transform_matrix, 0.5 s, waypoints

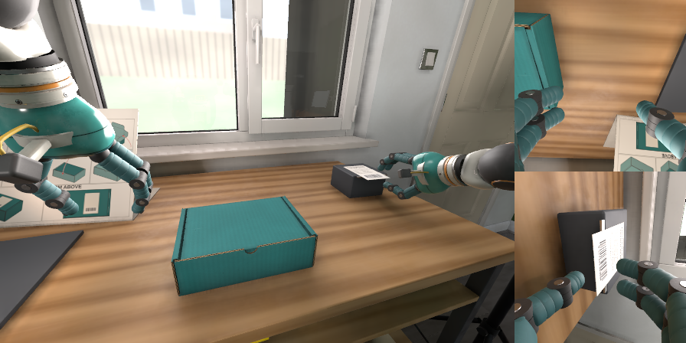R 694 -357 873, 89 17 -43, 42 9 90, 30, tips 0 -24 145, 12 23 146, -12 24 147. L 445 214 934, 32 8 -94, -24 97 0, 69, tips 0 44 145, 12 -43 146, -12 -43 146. Base. Head 0 20. Camera 201 0 1071, 94 0 -35, 0 -100 0
right matrix: -0.191 0.417 0.889 0.694 0.982 0.086 0.171 -0.357 -0.005 0.905 -0.426 0.873; gripper: 0.030; thumb: 0.000 -0.024 0.145; index: 0.012 0.023 0.146; middle: -0.012 0.024 0.147
left matrix: -0.916 -0.235 0.325 0.445 -0.220 0.972 0.083 0.214 -0.335 0.005 -0.942 0.934; gripper: 0.069; thumb: 0.000 0.044 0.145; index: 0.012 -0.043 0.146; middle: -0.012 -0.043 0.146
base: 0.000 0.000 0.000
head: -0.003 0.357

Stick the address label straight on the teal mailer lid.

right matrix: -0.203 0.416 0.887 0.717 0.979 0.094 0.180 -0.348 -0.008 0.905 -0.426 0.859; middle: -0.012 0.023 0.147
left matrix: -0.916 -0.235 0.325 0.445 -0.220 0.972 0.083 0.214 -0.335 0.004 -0.942 0.934; gripper: 0.070
